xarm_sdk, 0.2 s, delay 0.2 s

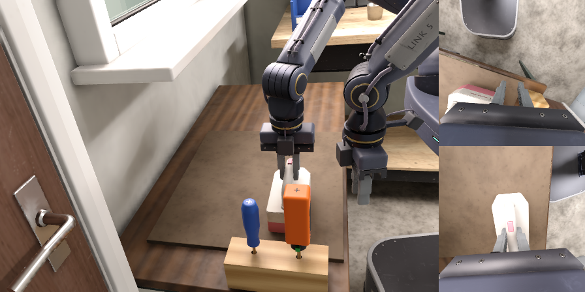R 523 103 114, 0 0 -100, -97 25 0, 18. L 402 221 134, 0 0 -100, 0 100 0, 25. Camera 611 809 625, 7 -86 -51, -99 0 -14
right.set_servo_cartesian([522.6, 102.8, 114.0, 180.0, -0.3, -104.5])
right.set_gripper_position(142)
left.set_servo_cartesian([402.2, 220.6, 134.3, -179.9, 0.0, 180.0])
left.set_gripper_position(192)

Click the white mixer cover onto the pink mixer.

right.set_servo_cartesian([522.4, 103.4, 110.8, 180.0, -0.1, -104.5])
right.set_gripper_position(312)
left.set_servo_cartesian([401.9, 220.3, 134.1, -180.0, 0.0, 180.0])
